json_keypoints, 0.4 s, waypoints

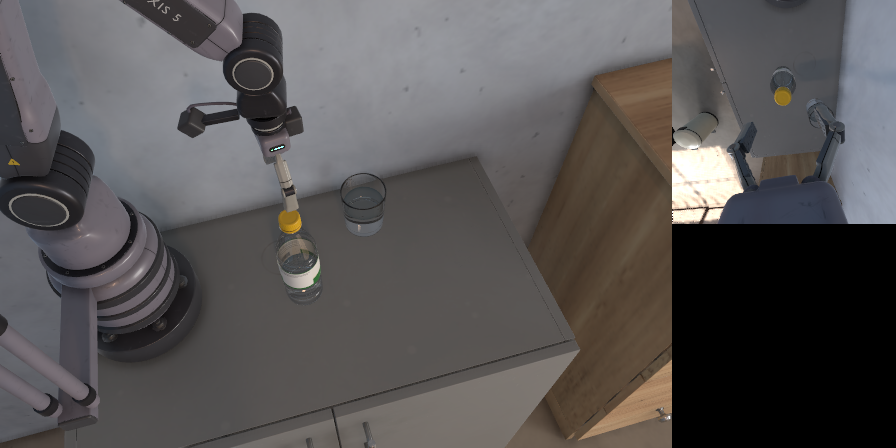R 274 -47 297, -1 1 -100, -12 99 1, 73. Camera 261 -516 853, 10 56 -82, 97 -25 -6
{"arm": {"points": [274.8, -48.1, 417.0, 279.7, -93.2, 296.5, 268.3, -0.5, 297.5]}}

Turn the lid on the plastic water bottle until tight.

{"arm": {"points": [275.2, -48.0, 422.2, 281.2, -102.5, 301.6, 267.3, 8.7, 302.8]}}
